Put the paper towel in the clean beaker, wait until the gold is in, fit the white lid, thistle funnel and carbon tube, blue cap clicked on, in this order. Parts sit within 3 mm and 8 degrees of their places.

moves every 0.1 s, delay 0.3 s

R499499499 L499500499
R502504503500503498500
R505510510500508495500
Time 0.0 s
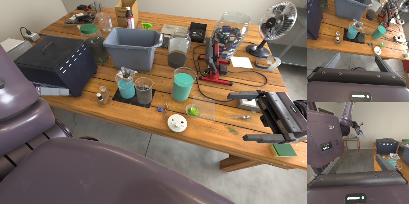C555 R553572289400507503503500600110e625570205 L421581315540573555592471472110e447483291

R508515515499512492500
R510518517498514491500
R511518518498515491500
R511519518498516491500
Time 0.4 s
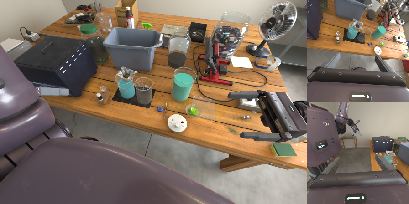C555 R555575292401512511511500599110e625569203 L420581315540573555592471472110e447483291

R511519518498515491500
R511519518497515491500
R512518518496515491500
R512518518495515491500
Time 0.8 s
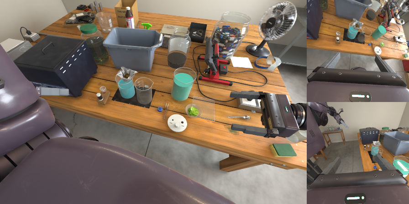C555 R560584301409526532533500594110e625568199 L420581315540573555592471472110e447483291

R512518518495515492500
R512518517495515492500
R512518516494515492500
R512518517494515493500
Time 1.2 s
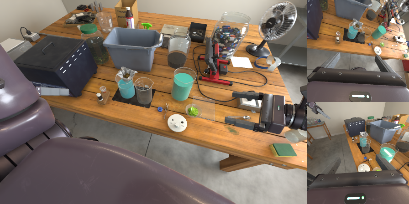C555 R566592309423540549554500584110e625567198 L420581315540573555592471472110e447483291

R512518517494515493500
R513518516493515493500
R513518515493515494500
R513518515493515494500
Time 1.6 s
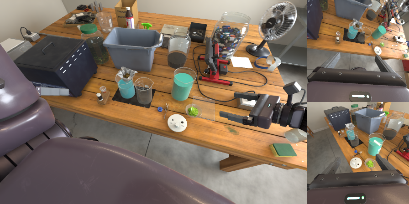C555 R571600317440553561571500570110e625569200 L420581315540573555592471472110e447483291

R512518515492515495500
R512517515491515495500
R512516514492514496500
R510514512493512497500
